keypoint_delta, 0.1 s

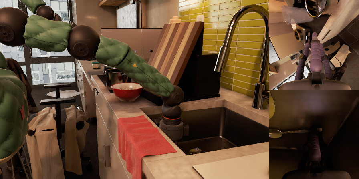R 129 455 762, -1 100 0, -51 0 -86, 19. L -259 80 1187, 60 68 42, -11 59 -80, 34. Camera 1205, 0 24 97, 100 0 0

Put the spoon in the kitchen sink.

R500501500509500515492500487 L500500500
